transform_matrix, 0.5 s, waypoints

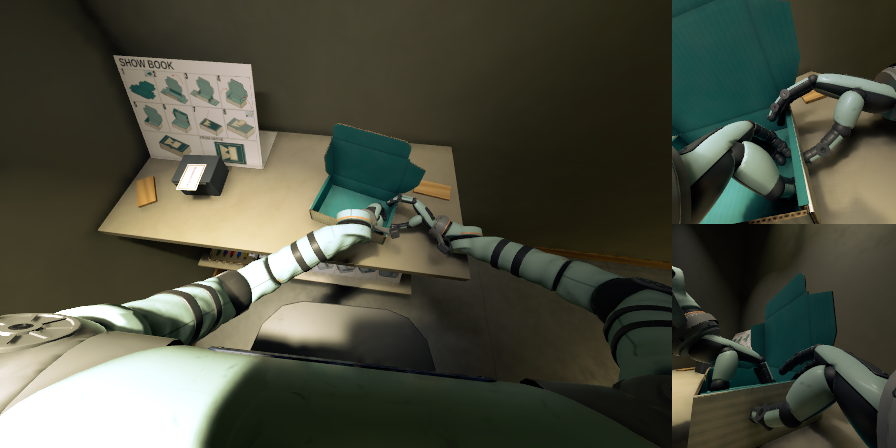R 455 -117 49, 2 90 -43, 80 24 55, 49, tips 21 5 104, 18 70 105, -4 64 104. L 434 -96 20, 1 -45 -89, -100 -1 -1, 25, tips 10 -19 104, 18 -57 105, 3 -57 105. Base. Head 6 56. Camera 109 5 602, 47 5 -88, 10 -100 -1
right matrix: -0.599 0.800 0.022 0.455 0.356 0.242 0.903 -0.117 0.717 0.549 -0.430 0.049; gripper: 0.049; thumb: 0.021 0.005 0.104; index: 0.018 0.070 0.105; middle: -0.004 0.064 0.104
left matrix: 0.001 -1.000 0.011 0.434 -0.895 -0.006 -0.446 -0.096 0.446 -0.009 -0.895 0.020; gripper: 0.025; thumb: 0.010 -0.019 0.104; index: 0.018 -0.057 0.105; middle: 0.003 -0.057 0.105
base: 0.000 0.000 0.000
head: 0.097 0.982

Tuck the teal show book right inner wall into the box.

right matrix: -0.658 0.742 0.129 0.452 0.391 0.190 0.900 -0.127 0.643 0.643 -0.415 0.056; gripper: 0.026; thumb: 0.026 0.028 0.101; index: 0.019 0.070 0.105; middle: -0.002 0.064 0.104
left matrix: -0.029 -1.000 -0.002 0.437 -0.906 0.027 -0.423 -0.074 0.423 -0.010 -0.906 0.030; gripper: 0.057; thumb: 0.031 -0.002 0.102; index: 0.018 -0.070 0.105; middle: 0.002 -0.080 0.105
